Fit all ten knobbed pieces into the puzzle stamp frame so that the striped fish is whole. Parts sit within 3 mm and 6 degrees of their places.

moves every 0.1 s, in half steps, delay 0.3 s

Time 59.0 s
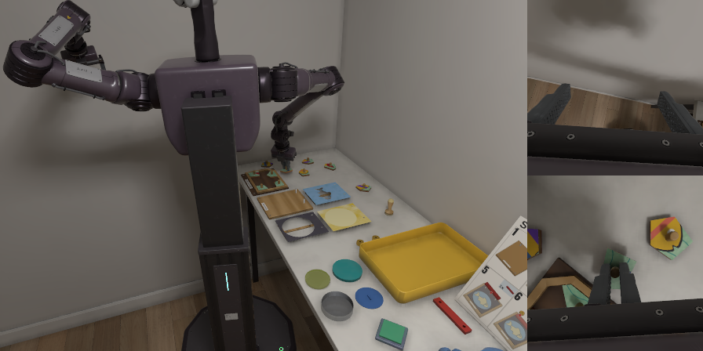C530 R519705631513594531592501460010e560588584 L330579582481583552589493544110e349545474

R456476481500464500500
R452482480500462500500
R450490478500464500500
R449494477499464502500
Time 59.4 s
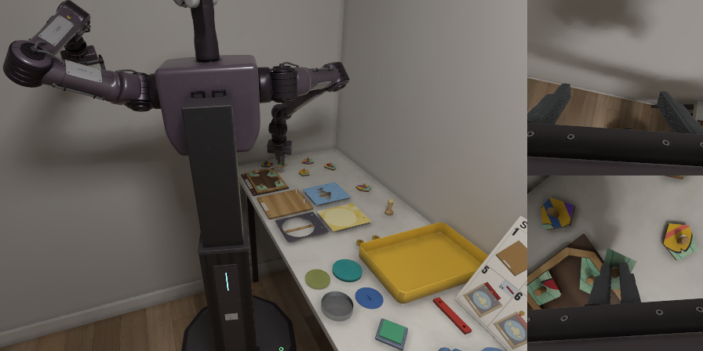C530 R510698628504594533599501486010e563586582 L330579582481583552589493544110e349545474

R449498477499464502500
R448500479500464500500
R449504477500464500500
R451510476499464502500e489516507
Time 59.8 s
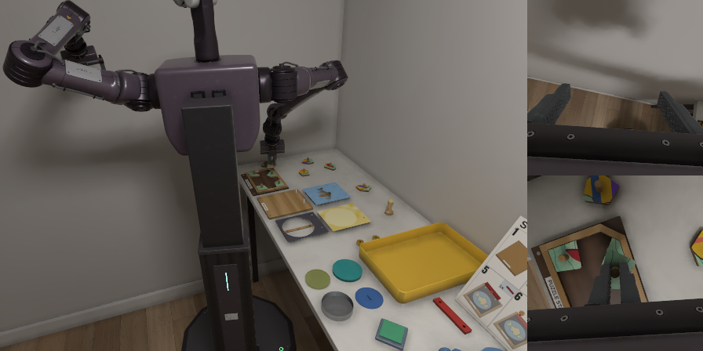C530 R500697624496594533599501511010e562585583 L330579582481583552589493544110e349545474

R453516476499464502500e487518508
R456520480502466501500e479518512
R468526483502468501500e479514512
R477530486500472500500
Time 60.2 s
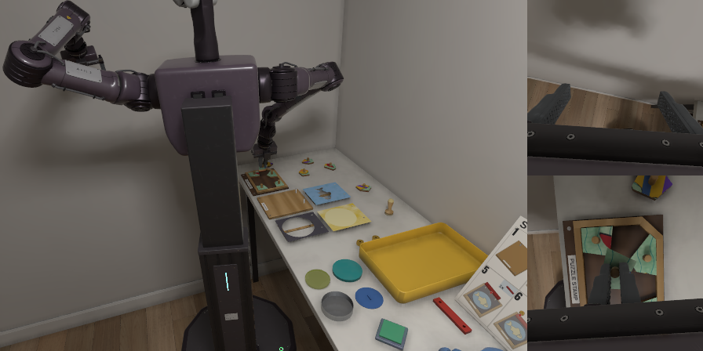C530 R489698619487595530592501538010e559587586 L330579582481583552589493544110e349545474

R486530491500480500500
R493526496499490502500e494520500
R501516498499496502500e502518494
hold
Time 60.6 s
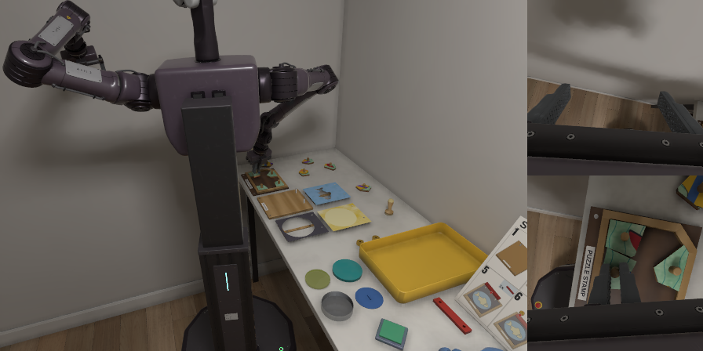C530 R481704617480594527581501558010e554590588 L330579582481583552589493544110e349545474

R503498497
hold
hold
R503502499
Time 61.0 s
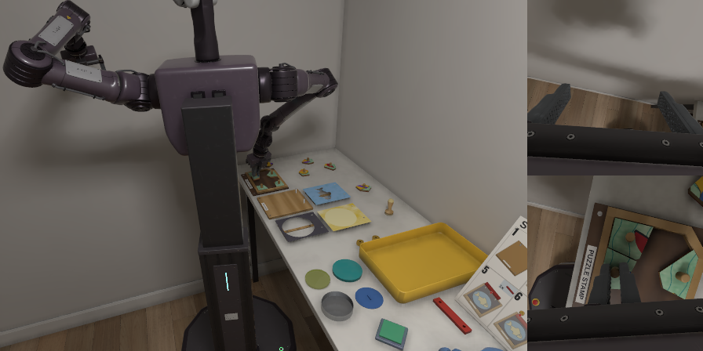C530 R481707616479594526579501561010e554593588 L330579582481583552589493544110e349545474

R503506497503500499500
R501510496
R501512498
R500512500
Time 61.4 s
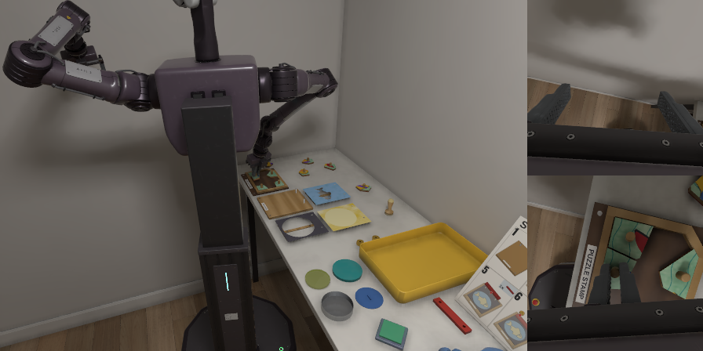C530 R481708616479594526579501561010e554593588 L330579582481583552589493544110e349545474

R498512499
hold
R500500500
hold
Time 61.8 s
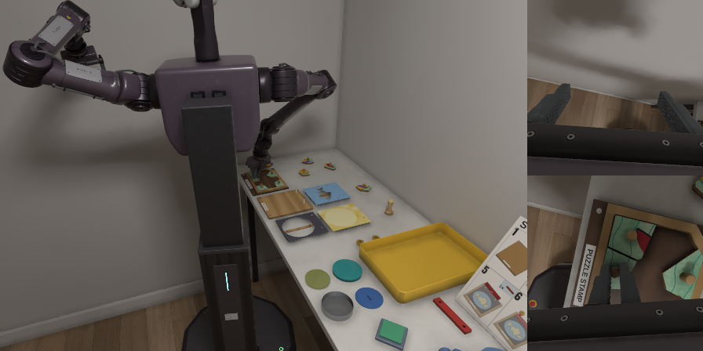C530 R481711616480594527579500561010e553595588 L330579582481583552589493544110e349545474

hold
R501500498500500500512
hold
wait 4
R503486497
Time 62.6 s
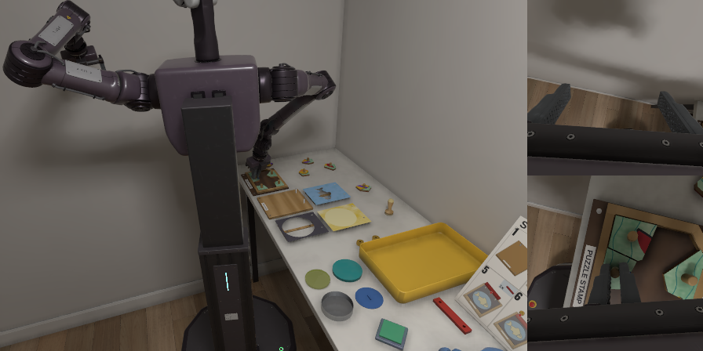C530 R481711616480594527579500561014e552596588 L330579582481583552589493544110e349545474

R506464494
R511446506500494500500
R519438527500482500500
R529446553501472503504
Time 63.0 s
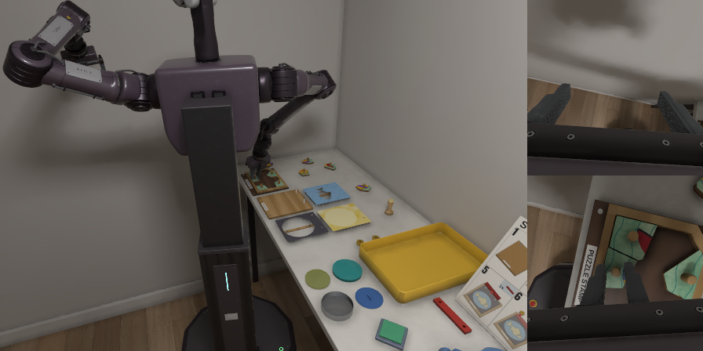C530 R480709616480594527579500561022e552595588 L330579582481583552589493544110e349545474

R538464577501466503500
R544480590502466501507
R546490593502466501500
R545496588501466503504
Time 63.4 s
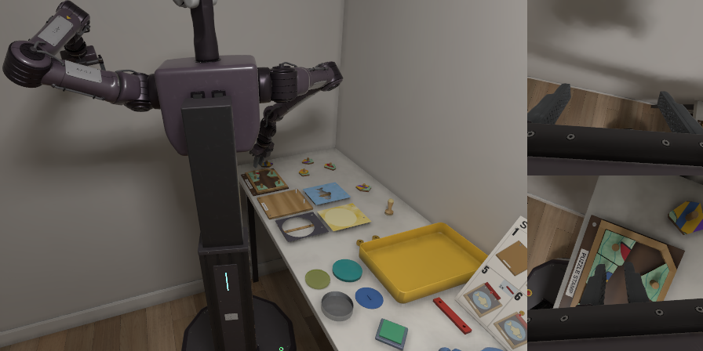C530 R485697624475594524569500572022e558587586 L330579582481583553589493544110e349545474

R539496580501470503500
R535494566502476501500
R527494553502480501500
R519498533500486500500
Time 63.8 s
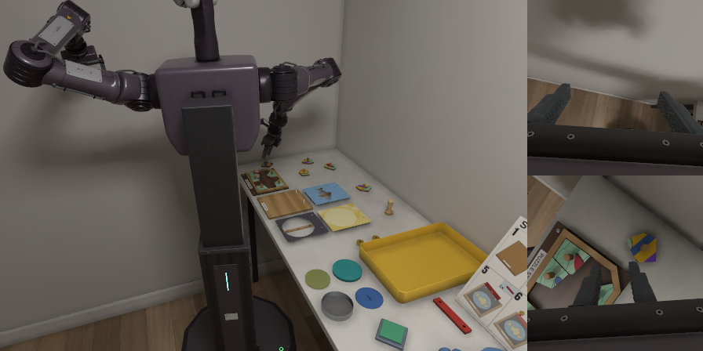C530 R495696645469593517548500588033e557583588 L330579582481583552589493544110e349545474

R508500513500494500500
hold
hold
hold
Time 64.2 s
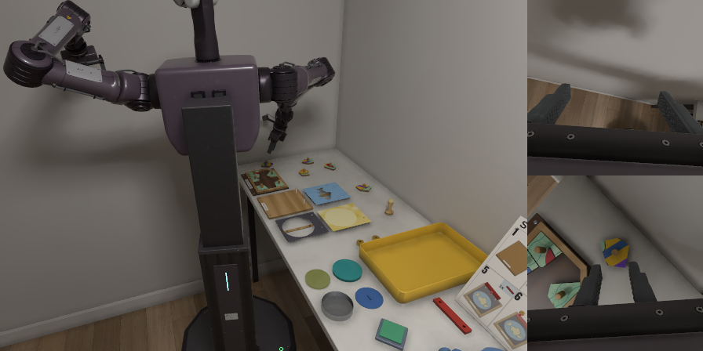C530 R500695655466593513536500593033e551584592 L330579582481583552589493544110e349545474

hold
R491530501
R482560503
R478566503
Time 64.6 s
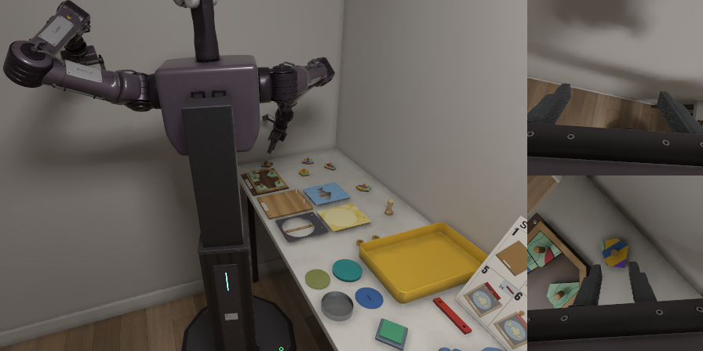C530 R500695655466593513536500593033e551584591 L330579582481583552589493544110e349545474

R479556506
R484544503
R491528501
R496512499
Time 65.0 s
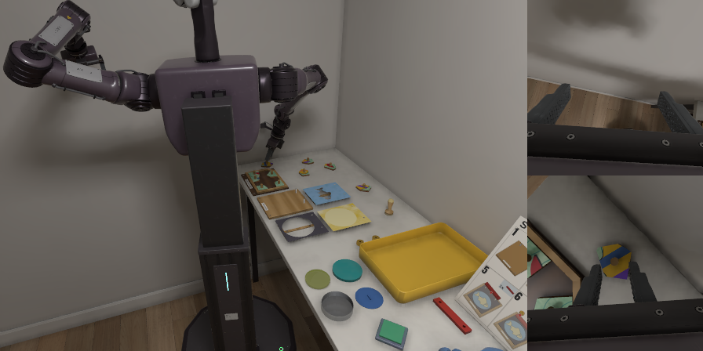C530 R496707656466593513536500593033e545591594 L330579582481583552589493544110e349545474

R501502498
hold
R503500499499502502467
hold
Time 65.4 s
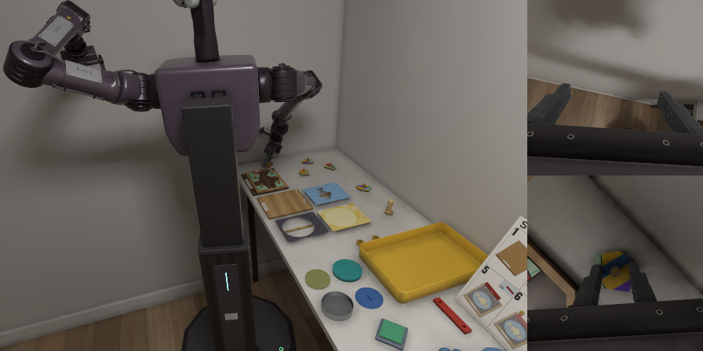C530 R494713657466593513536500593033e540596595 L330579582481583552589493544110e349545474

R501498498
hold
hold
hold
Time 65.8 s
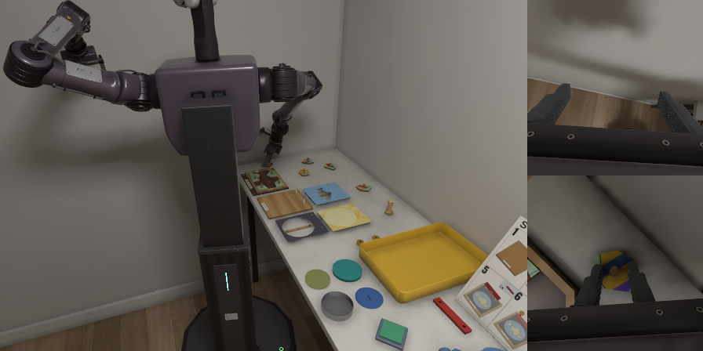C530 R494713657466593513537500593024e540597595 L330579582481583552589493544110e349545474

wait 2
R501478496502508501500
R502458494502518501500
R504452489500528500500
R502456480498534499500
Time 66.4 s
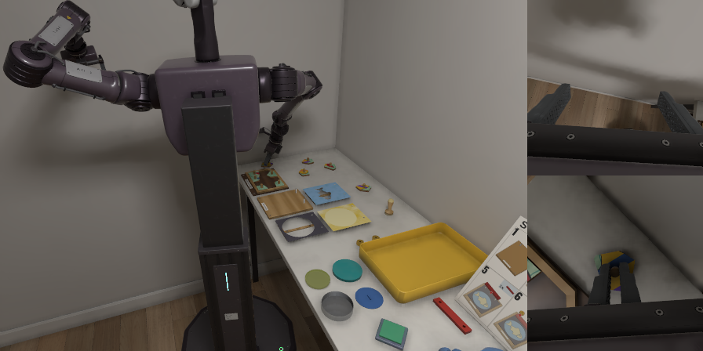C530 R494712657466593513537500593011e542595594 L330579582481583552589493544110e349545474

R498460472500534500500
R498466466500534500500
R498474460500536500500
R498480455500536500500
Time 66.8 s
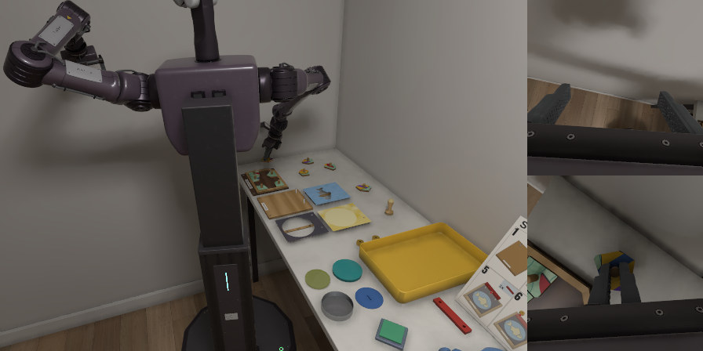C530 R494703655469593520554500584011e549591592 L330579582481583552589493544110e349545474

R499488451500536500500
R499492451500536500500
R499496451500536500500
R496498453500536500500
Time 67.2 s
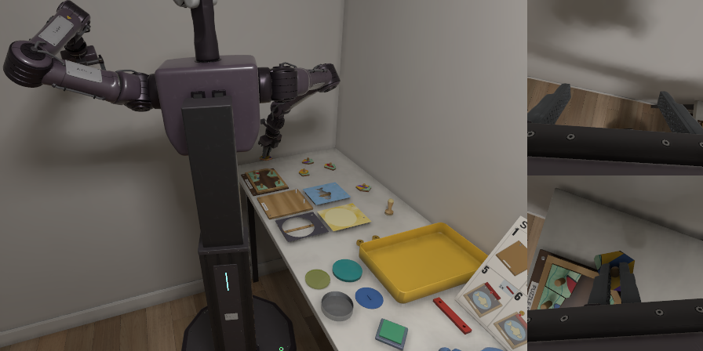C530 R493697645477593529577500564011e558589586 L330579582481583552589493544110e349545474

R497502451500534500500
R499504451500534500500
R499506451499536502500
R499510451500536500500
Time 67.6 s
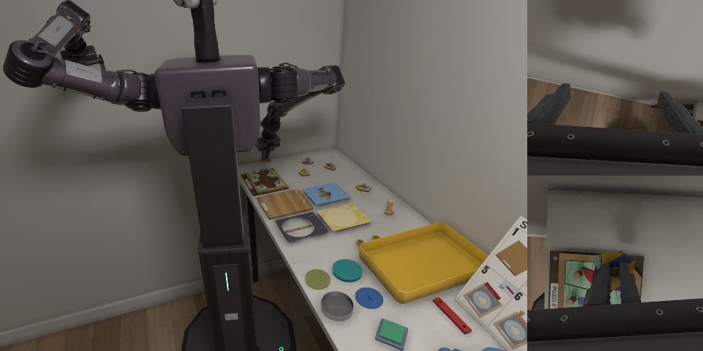C530 R493696635486593534592500540011e561591583 L330579582481583552589493544110e349545474

R501518452500536500500
R499522458500534500500
R498526466500532500500
R501530477500528500500
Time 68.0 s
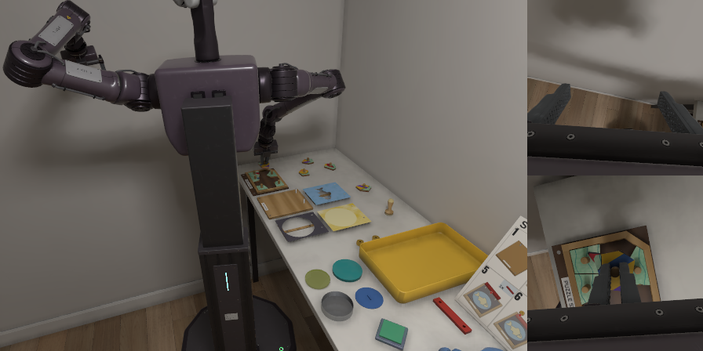C530 R492698625494593536599500517011e560594583 L330579582481583552589493544110e349545474

R502530486500518500500
R503526490500510500500
R502516494
R501506496500502500500
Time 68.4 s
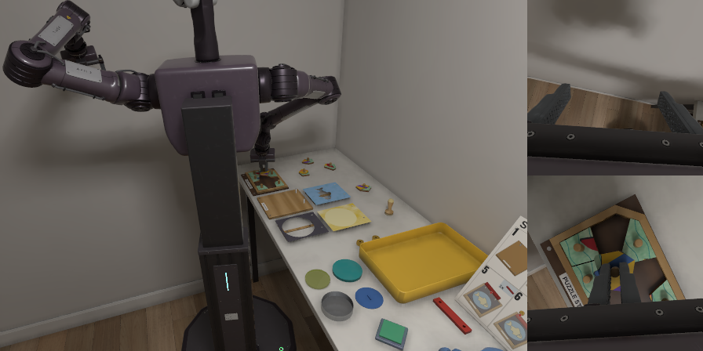C530 R492704618503593537600500492011e557600584 L330579582481583552589493544110e349545474

hold
hold
R500500500499500502500
R500502500
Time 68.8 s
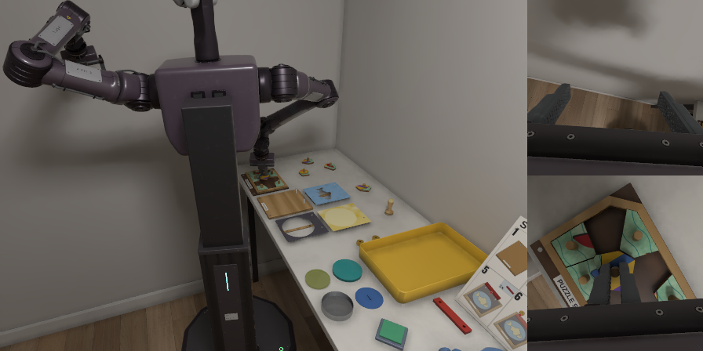C530 R492708617505593537599500487011e555603584 L330579582481583552589493544110e349545474

R503508499
R503514499
R500514500
R498510499
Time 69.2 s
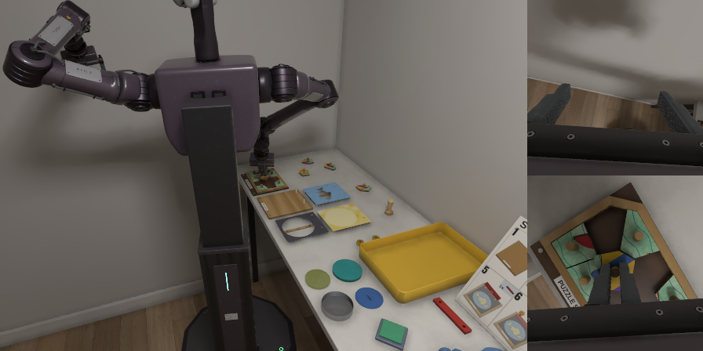C530 R492708617504593536599501487011e555603584 L330579582481583552589493544110e349545474

R498504499
hold
hold
hold
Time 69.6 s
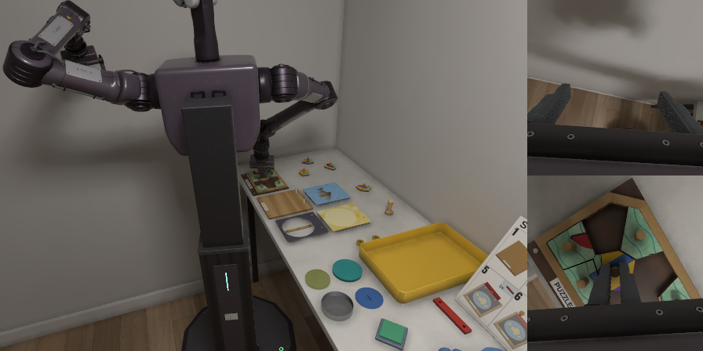C530 R491711618504593536599500487011e554604584 L330579582481583552589493544110e349545474

R503500499500500500511
hold
hold
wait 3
R501486496
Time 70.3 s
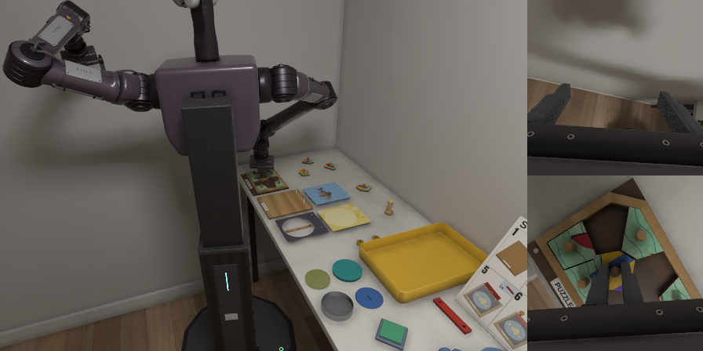C530 R491711618504593536599500487021e554604584 L330579582481583552589493544110e349545474

R501464492
R514446496500508500500
R538438506500520500500e525470493
R565446519500528500503e534466486
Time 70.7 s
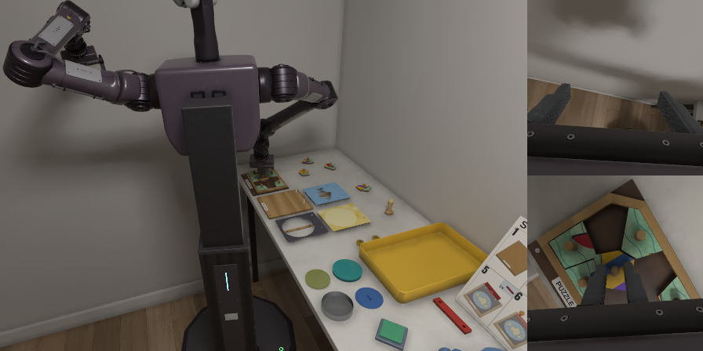C530 R491709617504593536599500487022e554604584 L330579582481583552589493544110e349545474

R588466528500532500500e542472476
R603484533500534500504e541478469
R607492534500534500500e538482468
R607496533500534500504e533484469
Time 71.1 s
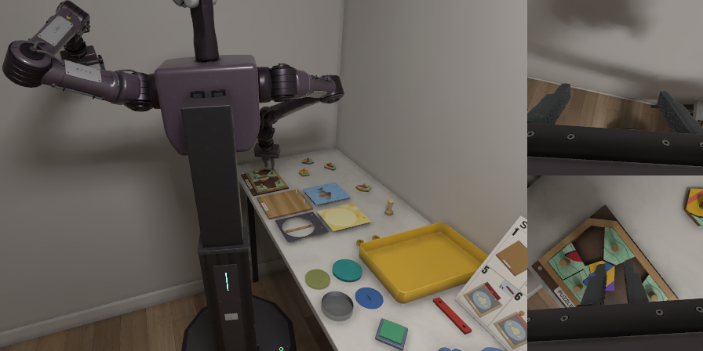C530 R501697620510593535596501472022e560598582 L330579582481583552589493544110e349544474

R605498532501532498500e525488474
R605498532501534498500e519488481
R605498534500534500500
R605498534500534500504
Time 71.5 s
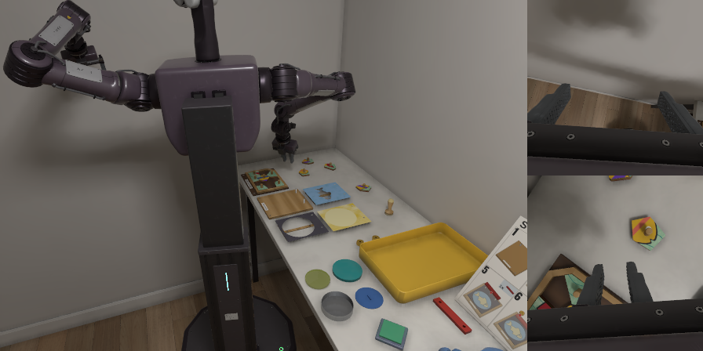C530 R525696628519593531585501448028e569594574 L330579582481583552589493544110e349545474

R605498532501534498500
R598498529501532498500
R590498527502528501500
R577498523502524501500
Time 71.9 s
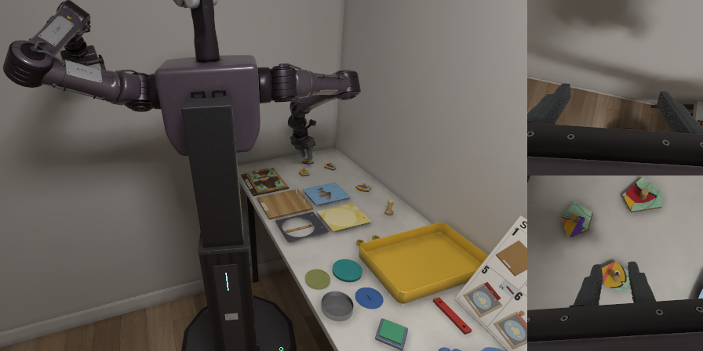C530 R548696635527593525569500427032e572592570 L330579582481583552589493544110e349545474

R562496518501520498500
R539496510501514498500
R516498503
hold
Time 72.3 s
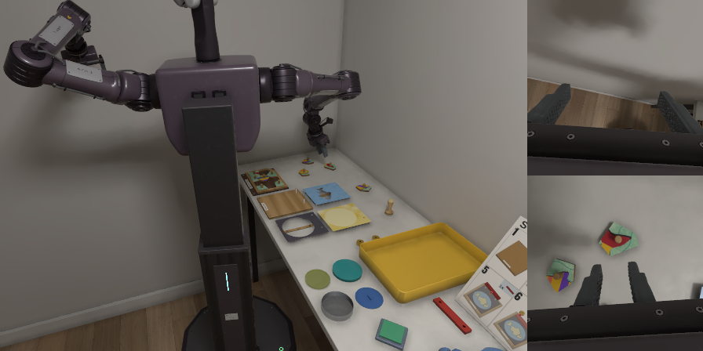C530 R567696641531593520552501415032e573592569 L331579582481583552589493544110e349545474

hold
hold
hold
hold
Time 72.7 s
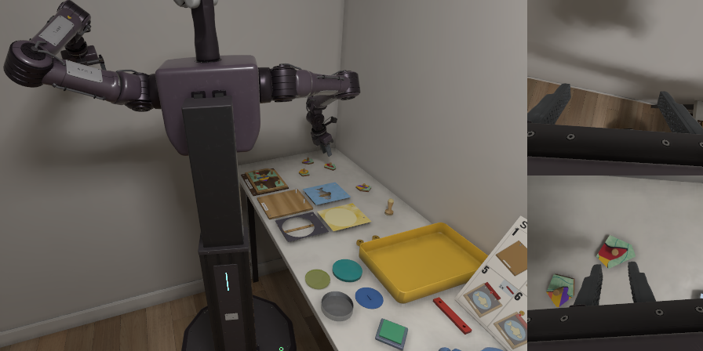C530 R571695642533593518548500412032e572592570 L330579582481583552589493544110e349545474

R498500499
hold
R499498497
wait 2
R511528504
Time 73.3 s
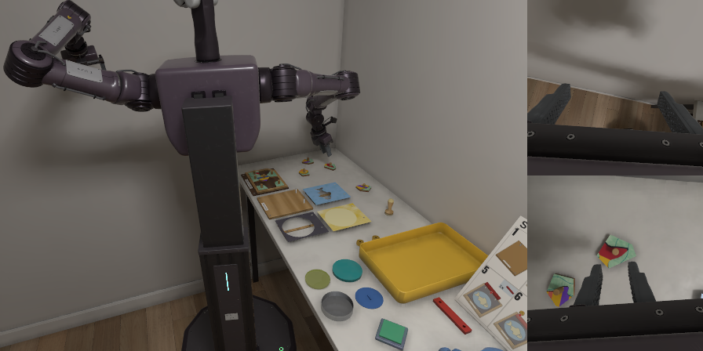C530 R570696642533593519548500413032e572592570 L330579582481583552589493544110e349545474

R520558509e476522524
R522564509498500499500
R520554511
R515542507
R511528504
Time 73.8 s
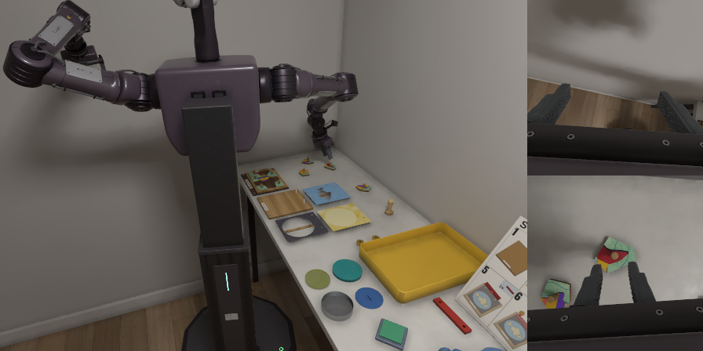C530 R573702643533593518548500412032e570594572 L330579582481583553589493544110e349545474

R506512500
R501502496
hold
R501498498500500500468
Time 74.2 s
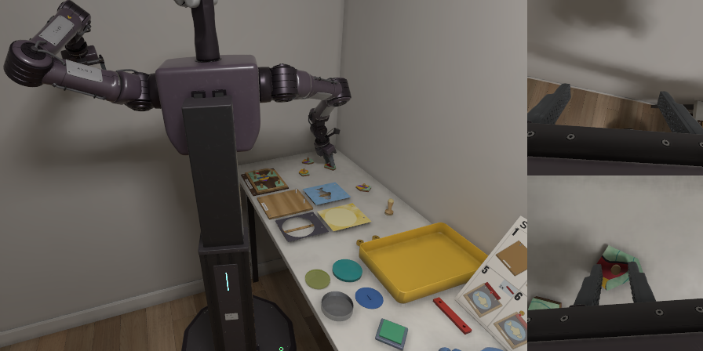C530 R576712646533593518548500412032e565600576 L331579582481583552589493544110e349545474

hold
hold
hold
hold
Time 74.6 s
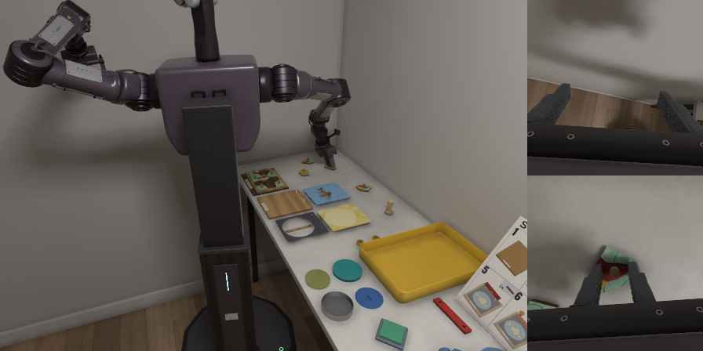C530 R576712645533593518548500412032e565600576 L330579582481583552589493544110e349545474

hold
hold
hold
R496476499500492500500
R490454499500480500500
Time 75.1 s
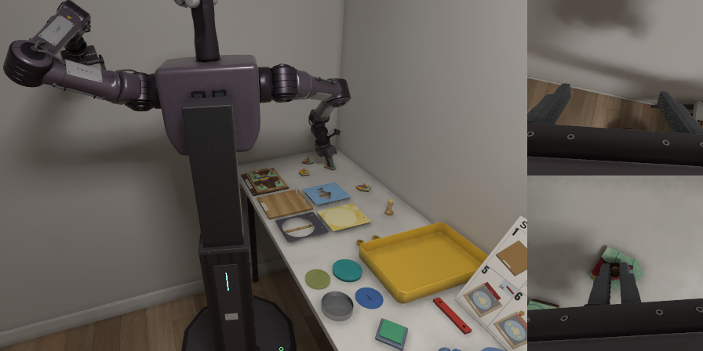C530 R576712645533593518548500412011e565600576 L330579582481583552589493544110e349545474

R480444496500472500500
R471448493500466500500
R458456493502464501500
R447468494502464501500
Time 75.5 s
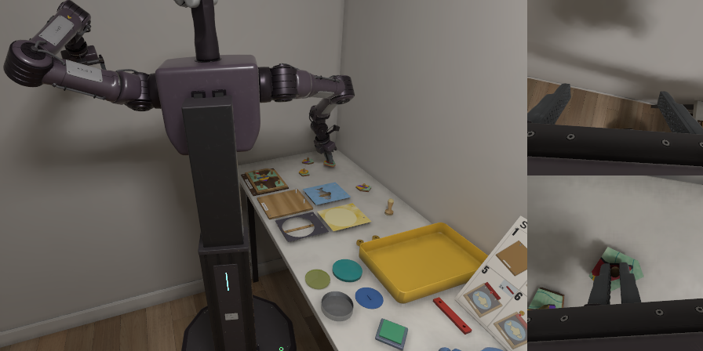C530 R575706646531593521557499418011e568597574 L330579582481583552589493544110e349545474

R440478491500464500500
R438486490500464500500
R438492490500464500500
R437496488500464500500
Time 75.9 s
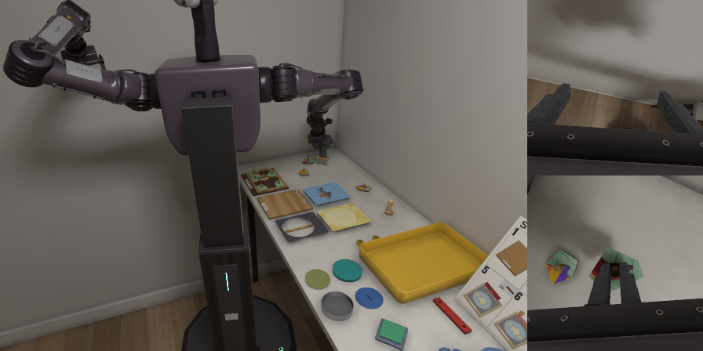C530 R565698644524593529577500436011e574591568 L331579582481583552589493544110e349544474

R435498487500464500500
R437500488499464502500e498494506
R437500488499464502500
R435498487500464500500
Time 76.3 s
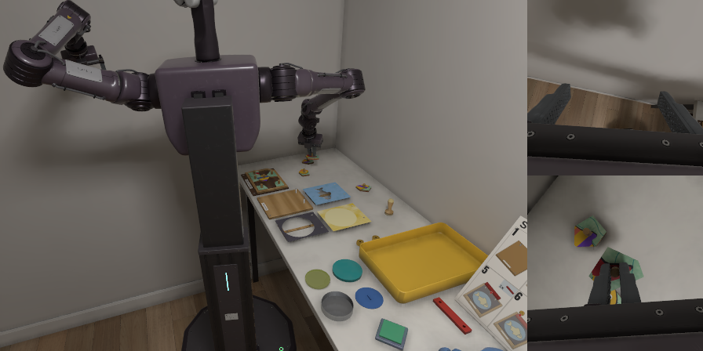C530 R549696642514593535593499463011e575589566 L330579582481583552589493544110e349544474

R435498487500464500500
R437498488500462500500
R437498488500462500500
R437498486500464500500
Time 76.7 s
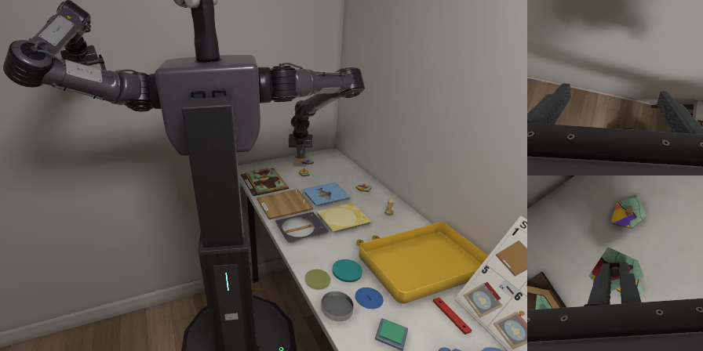C530 R536696640505593537599499487011e575589567 L330579582481583552589493544110e349545474

R437500486501464503500
R437500486501464503500
R437500486500464500500e482500524
R437498486500464500500e479498527
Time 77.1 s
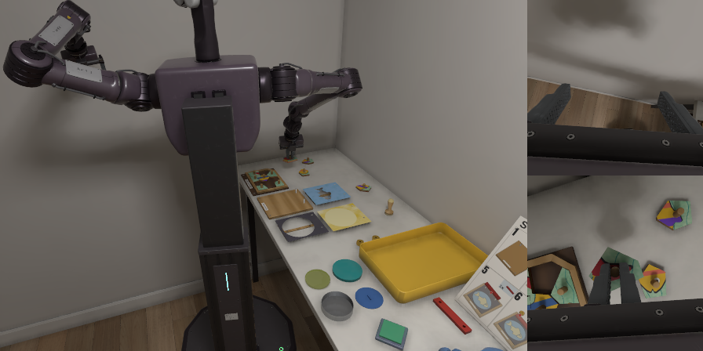C530 R522696638495593537599499516011e573589570 L330579582481583552589493544110e349545474

R437500486500464500500
R438506484500464500500
R440514485500464500500
R445520487500466500500
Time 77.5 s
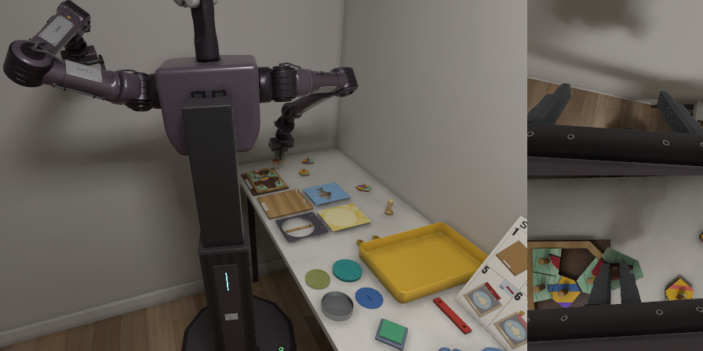C530 R508696635484593534591500542011e570589574 L330579582481583552589493544110e349544474

R456526488500468500500
R468532490500472500500
R483532494501480503500
R492528498501490503500
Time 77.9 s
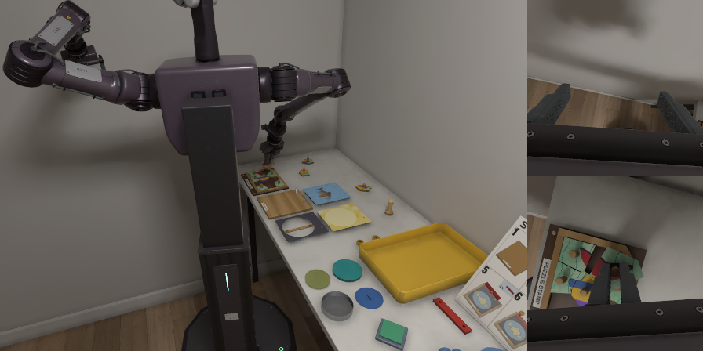C530 R494701632475593528574499567011e563592580 L330579582481583552589493544110e349545474

R497518497500496500500
hold
hold
hold
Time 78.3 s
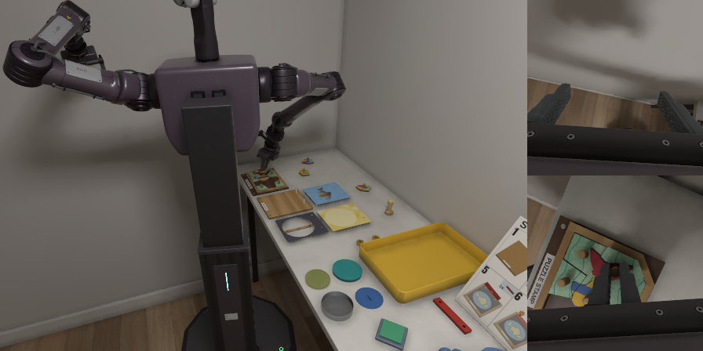C530 R491707632472593525567500574011e561595582 L330579582481583552589493544110e349545474

hold
R503498499
R504498499
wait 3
R501502498
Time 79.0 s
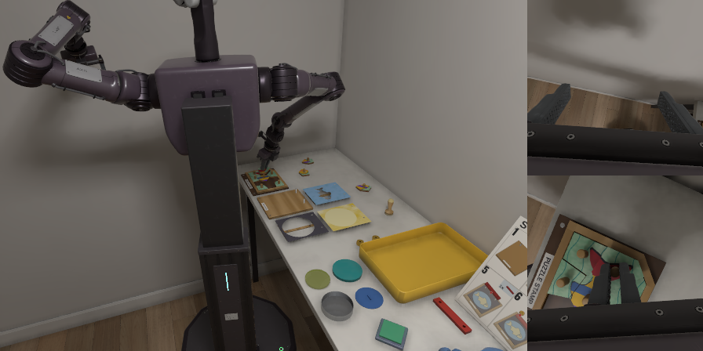C530 R491707632472593525567500575011e560595582 L330579582481583552589493544110e349545474

R501506496
R501510496
R501514498
R501514498
R501510498
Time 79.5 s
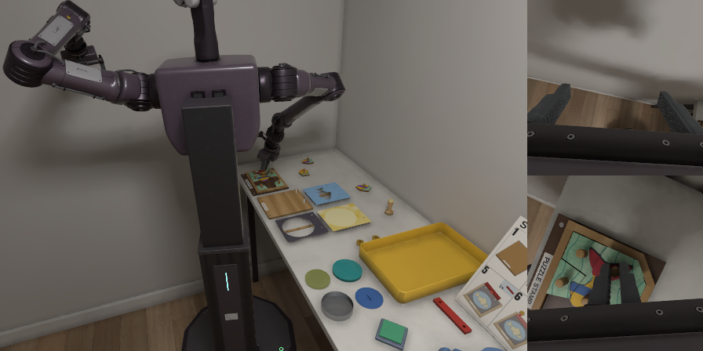C530 R491708632472593525567500575011e560596582 L330579582481583552589493544110e349545474

hold
hold
hold
hold
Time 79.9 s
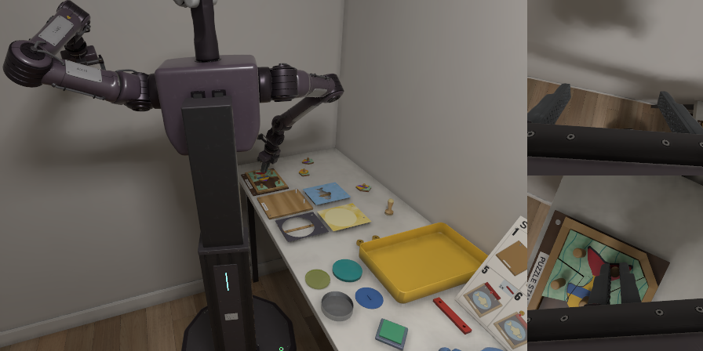C530 R491711632472593525567500575011e559597583 L330579582481583552589493544110e349545474

R503500499500500500511
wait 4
R501500498
R501486496
R504464493
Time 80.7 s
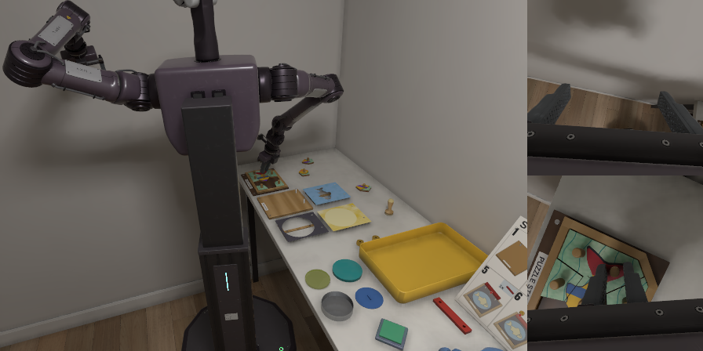C530 R491711632472593525567500575022e559598583 L330579582481583552589493544110e349545474

R514448494500506500500
R529444495500520500500e528468484
R548452494498532499503
R565466494498536499500
